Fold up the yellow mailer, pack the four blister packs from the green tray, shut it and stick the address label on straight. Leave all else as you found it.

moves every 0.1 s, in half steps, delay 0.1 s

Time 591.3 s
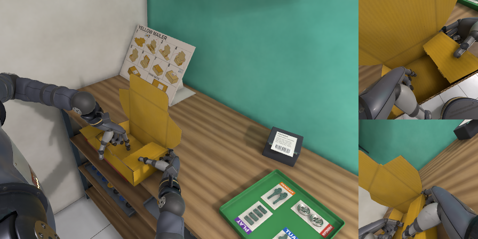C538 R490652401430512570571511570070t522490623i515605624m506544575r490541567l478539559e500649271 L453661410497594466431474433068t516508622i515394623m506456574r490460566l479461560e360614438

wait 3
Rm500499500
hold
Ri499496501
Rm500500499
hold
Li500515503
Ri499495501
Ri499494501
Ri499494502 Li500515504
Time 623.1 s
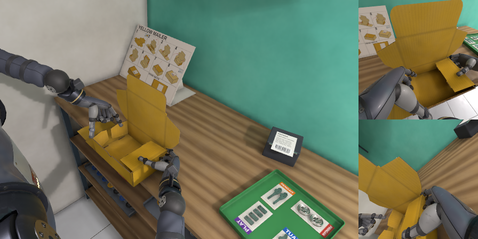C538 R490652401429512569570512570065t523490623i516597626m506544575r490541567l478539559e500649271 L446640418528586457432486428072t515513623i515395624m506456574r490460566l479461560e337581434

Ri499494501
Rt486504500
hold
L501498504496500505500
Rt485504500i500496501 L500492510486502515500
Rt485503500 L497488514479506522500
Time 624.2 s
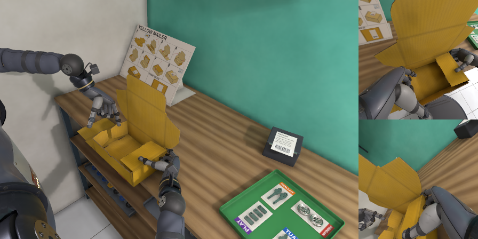C538 R490652401429512570571512570065t522490623i515597626m506544575r490541567l478539559e500649271 L444636421504577436435453440072t515512623i515394623m506456574r490460566l479461560e345593438

Ri500496501
hold
Ri500496501
Ri500496501
Ri501496501
hold
Rt484503499
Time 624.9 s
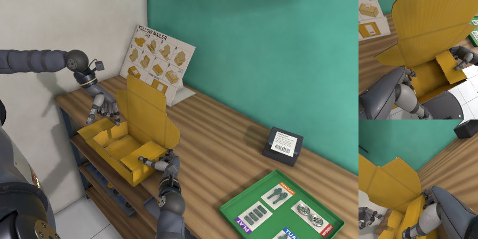C538 R490652401429512570571512570066t522490623i516598626m506544575r490541567l478539559e500649271 L444635421502575434436451441072t515512623i515394623m506456574r490460566l479461560e346593439

hold
Ri500497500
Rt485503500
Rt486504500
Ri499498501
Rt484504500
Rt484503499i499496501
hold
Ri500495501
Rt486504500 Le503518498
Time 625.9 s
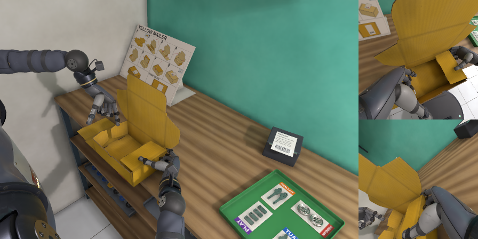C538 R490652401429512570571512570065t521490623i515598626m506544575r490541567l478539559e500649271 L444635421502575434436451441072t515512623i515394623m506456574r490460566l479461560e346593438

Le505538494
Ri500497500 L502500499498502501500e507548493
Le510552490
Rt485503499 L501500502500500500500e514562485
Rt484503499 Le519570482
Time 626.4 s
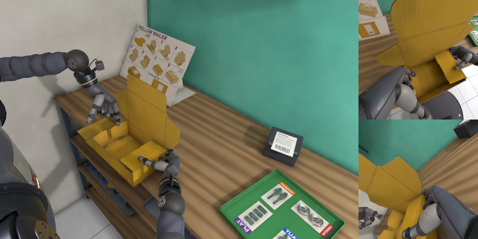C538 R490652401429512569570512570064t522491623i516597625m506544575r490541567l478539559e500649271 L444635421501575434436450442072t515512623i515394623m506456574r490460566l479461560e348603437

Ri500497501 Le527574479
Rt487502500i500497501 Le532576476
Ri500496501 Le538574474
Rt486503500 Le543574471
Rt485503500 Le542562473
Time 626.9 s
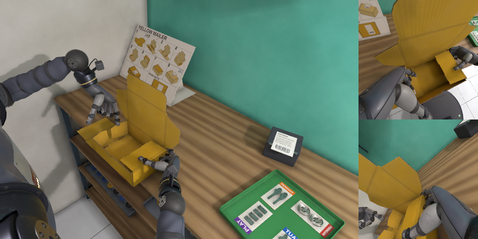C538 R490652401429512569570512570065t523490623i516597626m506544575r490541567l478539559e500650271 L444635421502575434436450442072t515512623i515394623m506456574r490460566l479461560e355622431

Ri499495501
Rt484503499
hold
Ri500495501
Rt485504500
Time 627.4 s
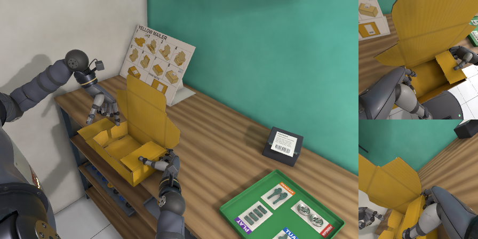C538 R490652401429512569570512570064t522490623i515596626m506544575r490541567l478539559e500650271 L444635421502575434436450442072t515512623i515394623m506456574r490460566l479461560e360630427

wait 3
Rt484503499
hold
hold
Rt485504500
hold
hold
Rt484504500
Rt484503499
Ri501496501
hold
Rt485504500
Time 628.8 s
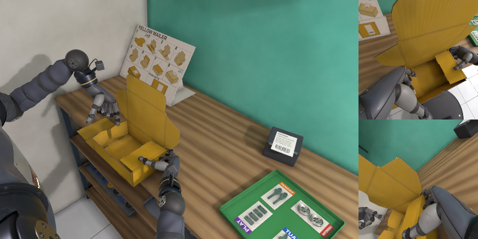C538 R490652401429512569570512570065t522490623i516596626m506544575r490541567l478539559e500650271 L444635421502575434436450442072t515512623i515394623m506456574r490460566l479461560e360630427

Ri500496501
hold
Rt484504500
hold
Rt483503499
Ri499496501
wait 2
Rt484504500
Rt485504500i500496501
hold
Ri500497500
hold
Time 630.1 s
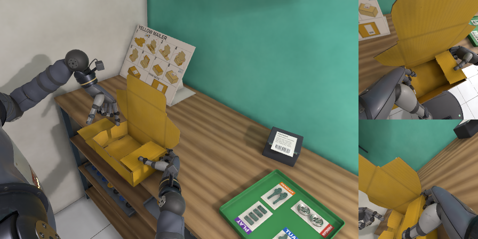C538 R490652401429512570571512570066t522490623i515598626m506544575r490541567l478539559e500650271 L444635421502575434436450442072t515512623i515394623m506456574r490460566l479461560e360630427

Rt484504499i500497500
hold
Ri500498501
Rt487503500
Rt488503500i500497501
hold
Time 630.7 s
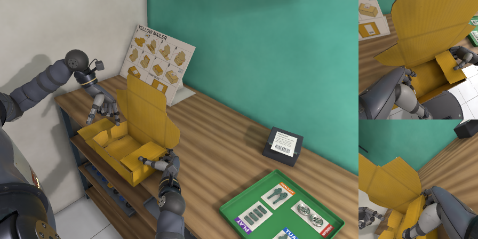C538 R490652401429512569570512570065t522491623i515598626m506544575r490541567l478539559e500650271 L444635421502575434436450442072t515512623i515394623m506456574r490460566l479461560e360630427

Rt485503500
hold
hold
hold
hold
hold
hold
Rt484504500
hold
hold
hold
hold
hold
Rt483505500
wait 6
Rt483505499
hold
hold
Rt486503500
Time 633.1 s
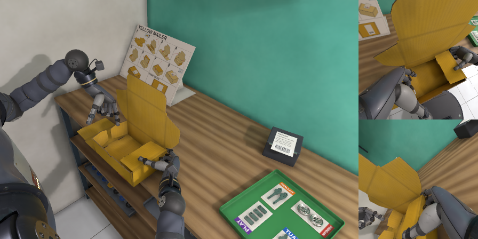C538 R490652401429512570571512570066t521490623i515598626m506544575r490541567l478539559e500650271 L444635421502575434436450442072t515512623i515394623m506456574r490460566l479461560e360630427

Rt487503500
Rt488503500
Rt486504500
hold
hold
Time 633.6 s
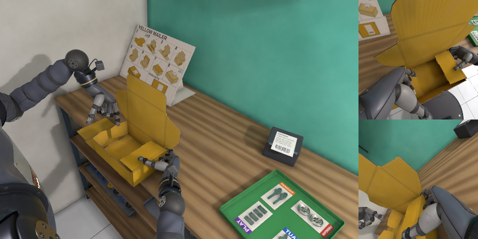C538 R490652401429512569570512570067t522489623i515598626m506544575r490541567l478539559e500650271 L444635421502575434436450442072t515512623i515394623m506456574r490460566l479461560e360630427

hold
hold
Rt484504500
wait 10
Rt484505500
hold
hold
hold
hold
Rt483505500 L484508509508498487500t500491502i500515502e449490482
Rt483505499 L470512516515498473500t500488502i500518502e412492456
L459512518518498466500t500487501i500516501
L462514519520498465500t500490500i500510500
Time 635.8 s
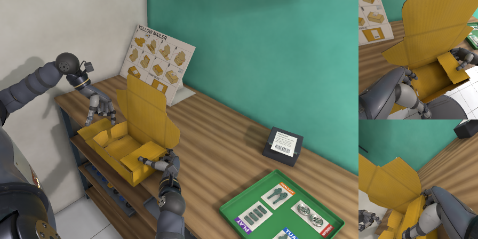C538 R490652401429512570571512570066t521490623i515598626m506544575r490541567l478539559e500650271 L440637423512579440430463438056t515504625i515410625m506456574r490460566l479461560e350629423

Rt487503500 L464516518519496468500i500505500
L462516519520496469500i500503500
Rt488503500 L461516517519498468500t500498498
Rt486504500 L461516517519498468500t500503500i500502500
L462518519519496468500t500490500i501512499m500500499r500499499l500500499
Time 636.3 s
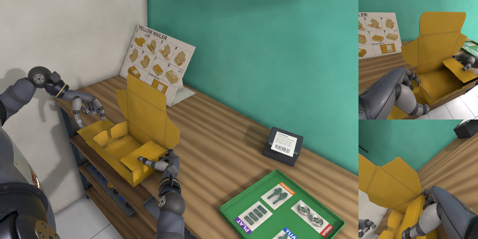C538 R490652401429512569570512570066t522490623i515598626m506544575r490541567l478539559e500650271 L430641428539580455426498433043t515495624i515417625m506456574r490460566l479461560e337639395

L462518519519496468500t500497500i500501500m500500501r500499500
L462518519519498468500i500497500
L462518519519498468500t500499499i500497500m500500501r500500501
L462518519519496468500t500498500i500497500l500500501
L462522519517496469500
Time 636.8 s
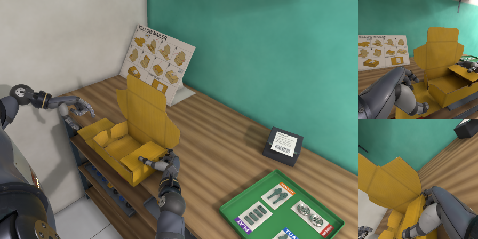C538 R490652401429512569570512570066t523490623i515598626m506544575r490541567l478539559e500649271 L420645434564571471433533433037t515490624i515419625m506456575r490460566l478461559e338646369

L454532522515498475500
Rt485503500 L445546523510500483500e508504480
L435560525e485490496
L428570525502500499500e483490507
Rt484504500 L438572523
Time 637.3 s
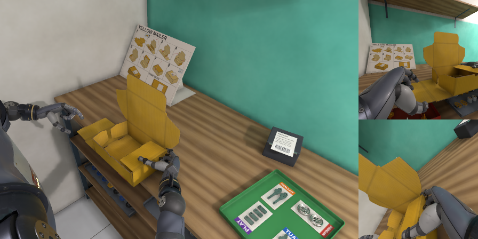C538 R490652401429512569570512570067t522489623i515598626m506544575r490541567l478539559e500650271 L406656440576562478441550436037t515489625i515417625m506456575r490460566l478461560e342648360

L457574515
L485572506
L505566497
L521548485
L529524475e501498480
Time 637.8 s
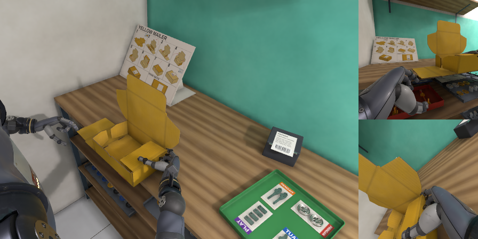C538 R490652401429512569570512570067t522489623i515598626m506544575r490541567l478539559e500650271 L399675442576562478441550436037t515489625i515417625m506456575r490460566l478461560e344650362

L527490476e479484480
Rt483505500 L519462485e475482485
L517444493504504499500e482488495
L519438496509508496500e489494505
L526436499517512493500
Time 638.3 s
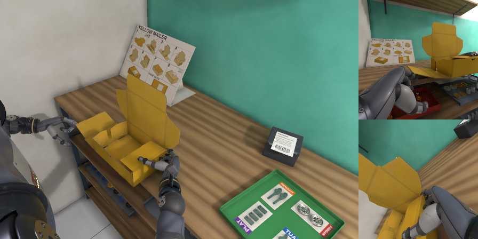C538 R490652401429512569570512570067t522489623i515598626m506544575r490541567l478539559e500649271 L406666437576562479440553440037t515489625i515417625m506456575r490460566l478461560e340647358

L532440500524516493500
L536454500529520492500
L539468497529522492500
L541476496528522491500
Ri501495501 L543478495530522491500
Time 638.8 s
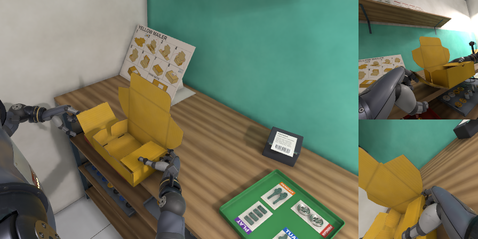C538 R490652401429512570571512570068t522488623i515599625m506544575r490541567l478539559e500649271 L414655437576562481436568463037t515489625i515418625m506456575r490460566l478461560e342649364

L543482495530522491500i500499500
L544486494530522491500
L546488493530522491500
Rt483506500i500494502 L549490491530522491500i501493501
L551492489530524491500i501493501
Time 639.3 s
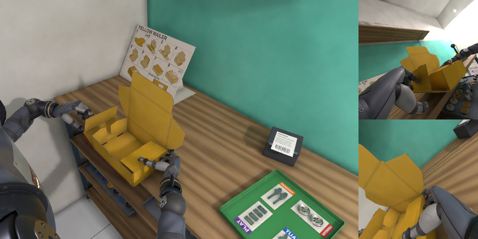C538 R490652401429512569570512570068t521488623i516599625m506544575r490541567l478539559e501649271 L425650435578560483439579497036t515489625i515420625m506456575r490460566l478461560e349653372

Ri500493502 L549492491532522493500i501495500
L550494488532522493500i500497500
L555498482529522492500t502490500i500505500m500500499r500500499l501500499
Ri501493501 L560504478525520490500t504483500i500509500m500500498r500500498l501500498
Rt484506499 L562508474520518491500t505479500i501510499m500500497r500500497
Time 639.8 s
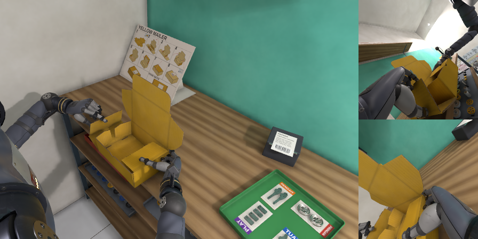C538 R492652400431512571572512568069t521488623i515601625m506543574r490541567l478539559e500650270 L437647433578561485446578533049t510501623i515417626m506456574r490460566l479461560e355654382

L557512471518514498500t507477500i501507499m500500497l500500498
Rt486504500m500500499 L550518471515510504500t509476500i500505499m500500497r500500498l500499498
Rt486504500 L528510484517504515500t504503500i499493500m500500503r500500502l500500502
Rt488505500i500496501 L513506491522500521500t502510501l500500502
Ri500495501m500500501 L508504494524500525500t502513501
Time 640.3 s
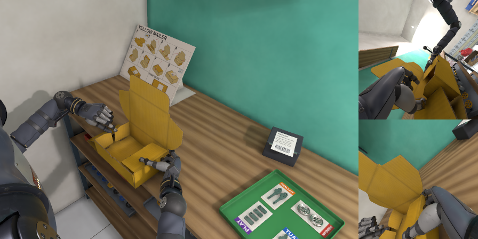C538 R491652400430512570571512569067t521489623i516597626m506544574r490541567l478539559e500650270 L447649427572569491444565552028t514482624i515422625m506457572r490460564l479461558e359655386

Ri499496501 L505506494523500526500t502509501l500500501
Rt488503500i499496501m500499501 L505504497514498517500t501506500
Rt490502500
L499502503500500500500
Rt488502500 Lt501500500
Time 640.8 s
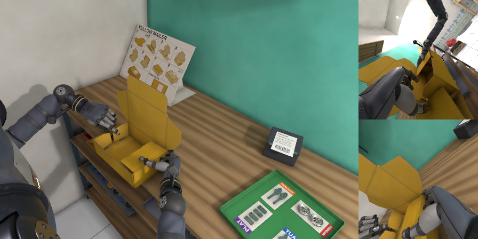C538 R490652400429512570571512570064t523491623i516596626m506543574r490541567l478539559e501649271 L448651426561580502435548559041t515493624i515418625m506456574r490460566l479461560e356653390

Rt487502500m500500501
Ri500497501 Lt501499500
Rt486502499i500497500 L500500500t500498500
Ri500497500 Lt500497500
Rm500501501
Rt486502500i499499500 Lt500496500
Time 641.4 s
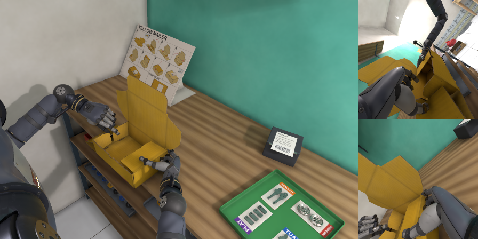C538 R490652401429512569570512570062t523491623i516595626m506543574r490541567l478539559e501649271 L448650426561579501436548559039t515492624i515418625m506456574r490460566l479461560e356653390

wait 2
Lt501497500
Rt485503500i500498501
hold
Rt484502500
Rt484502499 Lt501499501
Rm499500501
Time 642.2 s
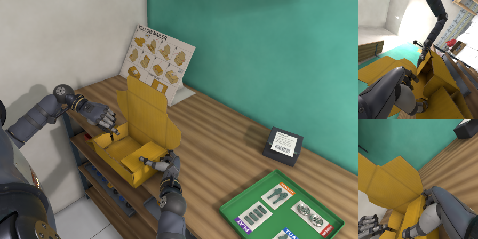C538 R490652400429512569570512570065t522490623i515597626m506544574r490541567l478539559e501649271 L448650426561579501436548559036t515488624i515418625m506456574r490460566l479461560e356653390

Ri500497500
Rt485503499
Ri501499500 Lt501500500
hold
Rt485502500 Lt501501499
hold
Ri500498501m501500501
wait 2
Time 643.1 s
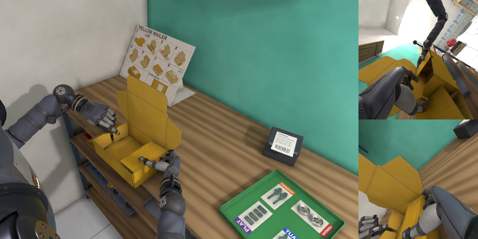C538 R490652400429512569570512570065t522490623i516597626m506544574r490541567l478539559e501649271 L448650426561579501436548559036t515489624i515418625m506456574r490460566l479461560e356653390

Lt500501500
Rt484504499i499497500
Ri499498500
hold
Rt486503500
hold
Lt500502501
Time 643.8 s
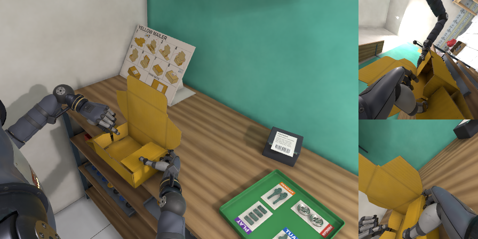C538 R490652401429512570571512570064t521491623i515597626m506543574r490541567l478539559e500649271 L448650426561579501436548559036t515489624i515418625m506456574r490460566l479461560e356653390

hold
Rt484503499i500499500
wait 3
Rt485503500 Lt501500500
hold
Ri500499501 Lt501500499
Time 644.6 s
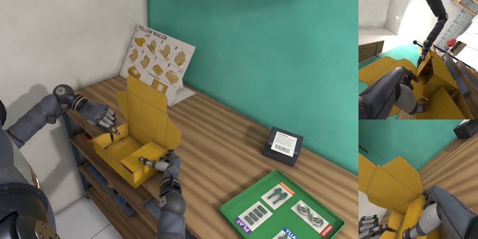C538 R490652401429512569571512570065t522490623i515596626m506544574r490541567l478539559e500649271 L448650426561579501436548559037t515490625i515418625m506456574r490460566l479461560e356653390

Ri501498501
hold
Rm499500500
Rt484504499i500498500
Lt501499500
Ri500499500
Rt486503500
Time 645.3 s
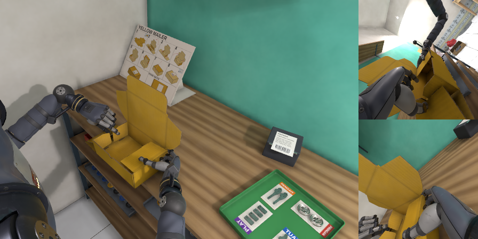C538 R490652401429512569570512570065t521490623i516597626m505544574r490541567l478539559e500649271 L448650426561579501436548559038t515490624i515418625m506456574r490460566l479461560e356653390

Rt487503500
Lt501499501
Rt485503499m501499501
hold
hold
Rt486503500i499498500 Lt501499500
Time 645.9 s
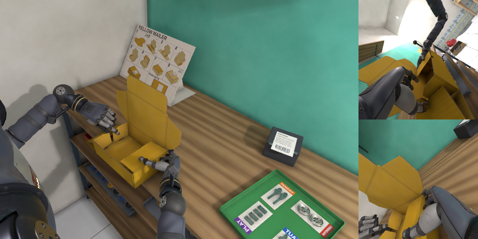C538 R490652401429512569570512570064t522491623i516597626m506543574r490541567l478539559e501649271 L448650426561579501436548559037t515490625i515418625m506456574r490460566l479461560e356653390

Rm500500501 L501502502
hold
hold
Lt500499500
Rt485503499i500498501m500500501
hold
Rt484502499i500497501 Lt500499499
Rm500501501
hold
hold
Ri501498500
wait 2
Lt500499501
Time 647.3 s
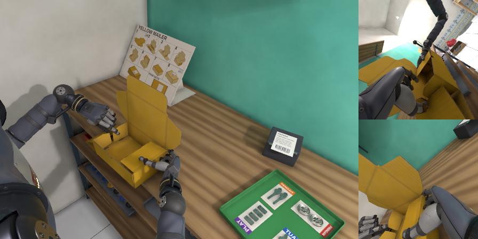C538 R490652401429512569571512570064t521491623i516595626m506544574r490541567l478539559e500649271 L448650426561579501436548559037t515489624i515418625m506456574r490460566l479461560e356653390

Rm499500501
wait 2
Rt486502500i500498501
hold
Lt501500500
hold
Rt485504499m501500501
hold
Rt484504499i499497500
Rt486504500i499498500 Lt501501500
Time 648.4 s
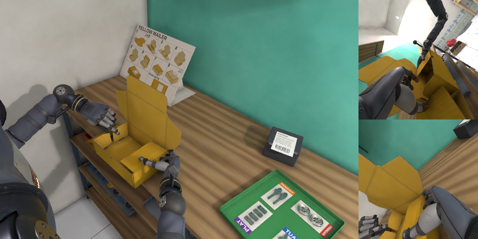C538 R490652401429512570571512570064t521491623i516596626m506543574r490541567l478539559e500649271 L448650426561579501436548559036t515489625i515418625m506456574r490460566l479461560e356653390

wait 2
Rt485503500
Rt484502499
hold
Ri500498500
Ri501498501
Rt485503500 Lt502501499
Rm499500500
hold
Rt484503499i500498500
hold
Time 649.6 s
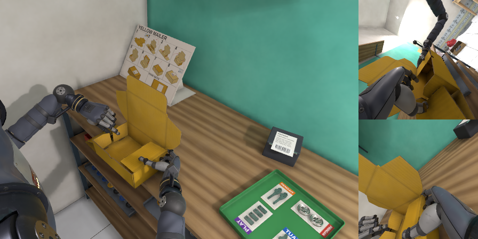C538 R490652401429512569571512570065t522490623i516597626m506544574r490541567l478539559e500649271 L448650426561579501436548559037t516490624i515418625m506456574r490460566l479461560e356653390

Ri500499500 Lt501500501
Rt485503500
Rm501500501
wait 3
Rt484504499i499498500
hold
Lt500501500
hold
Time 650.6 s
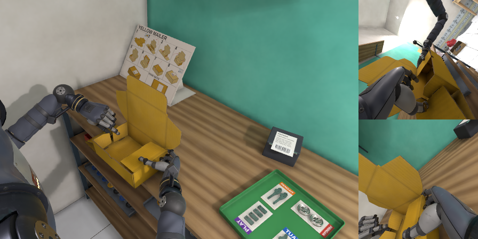C538 R490652401429512569570512570064t521490623i515596626m507544574r490541567l478539559e501649271 L448650426561579501436548559037t516489624i515418625m506456574r490460566l479461560e356653390

Rt485503500
Rt486502500i500498501m499500501
Rt485503500
Rt485503499
Lt500500501
Lt500500501
Rt485503500 Lt500500499
Ri501498500 Lt500500499
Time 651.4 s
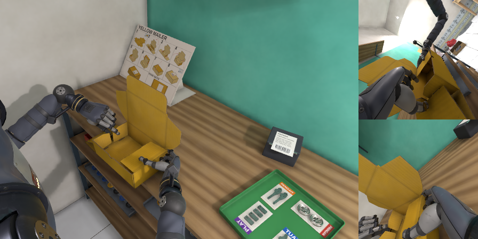C538 R490652401429512570571512570064t522491623i515597626m506543574r490541567l478539559e500649271 L448650426561579501436548559037t516489625i515418625m506456574r490460566l479461560e356653390

Rm501500501
Ri501499500
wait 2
Rt484504499
hold
Ri500498500 Lt500499500
Rm499500500
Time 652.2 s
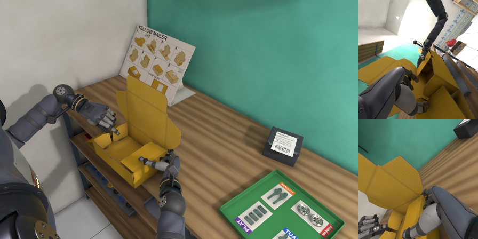C538 R490652401429512569570512570064t521491623i516596626m507543574r490541567l478539559e500649271 L448650426561579501436548559037t516490624i515418625m506456574r490460566l479461560e356653390

Ri499498501
hold
Rt485502500i499498501
hold
Lt501499501
Ri500497500
Ri500498500m501500501
Lt501499500
hold
Rt484505499
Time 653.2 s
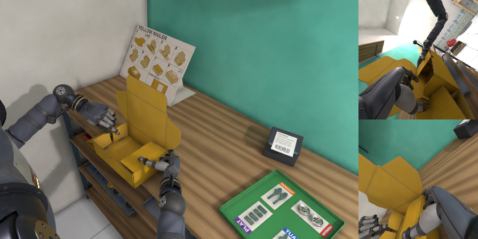C538 R490652401429512569570512570066t522489623i515596626m507543574r490541567l478539559e501649271 L448650426561579501436548559037t516489625i515418625m506456574r490460566l479461560e356653390

Ri501499500
hold
Rt486503499
hold
Rt486502500m499500501
Ri500499501 Lt501499499
Ri500498501
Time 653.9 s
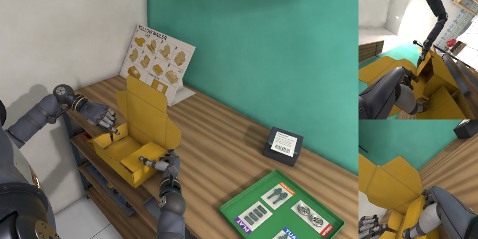C538 R490652401429512569570512570063t522491623i516596626m506543574r490541567l478539559e500649271 L448650426561579501436548559037t516489625i515418625m506456574r490460566l479461560e356653390

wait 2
Lt500500501
Rt484504499i499498500
hold
Lt500501500
Rt485503500m501501500
hold
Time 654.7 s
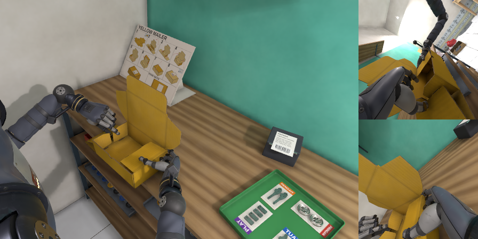C538 R490652401429512569570512570065t522490623i515596626m507544574r490541567l478539559e500649271 L448650426561579501436548559036t516489624i515418625m506456574r490460566l479461560e356653390

Rt485503500
Rt485503499m500500501
Lt500501500
hold
Rt485502499
Ri501498501 Lt500502500
Rm499500501
hold
hold
Ri500498500
Rm500500501
Ri500499500
hold
hold
Rm501500501
Ri499499500
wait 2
Lt500500499
hold
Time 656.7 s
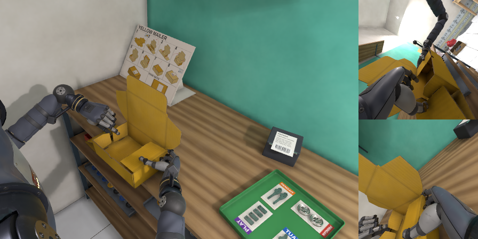C538 R490652401429512570571512570064t521491623i515596626m507544574r490541567l478539559e500649271 L448650426561579501436548559037t516490624i515418625m506456574r490460566l479461560e356653390

hold
Rm499499501
Ri500499500 Lt501500501
Rt486502500 Lt501499501
Rm500500501
hold
Ri501499501
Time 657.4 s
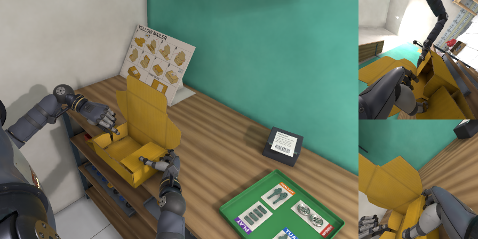C538 R490652401429512570571512570064t522491623i515596626m506543574r490541567l478539559e500649271 L448650426561579501436548559037t515490624i515418625m506456574r490460566l479461560e356653390

Lt501499500
Rt484503500
Rt484503499
hold
Lt501499500
Ri500498500
Rm500501500
Ri499499500
Ri499500500
Rt485502500
hold
Ri500499500
hold
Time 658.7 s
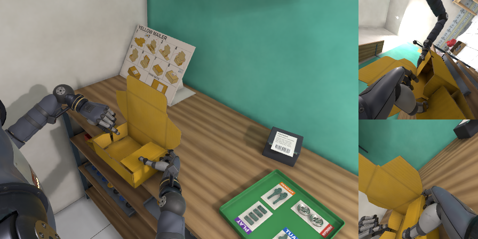C538 R490652401429512569570512570066t522490623i515597626m506544574r490541567l478539559e500649271 L448650426561579501436548559037t516489624i515418625m506456574r490460566l479461560e356653390

Lt502499500
Rt485504499m501500501
hold
Rt485504499
Rt486503500i500499501m500499501
Rt487502500i501498501
Rt486502499
hold
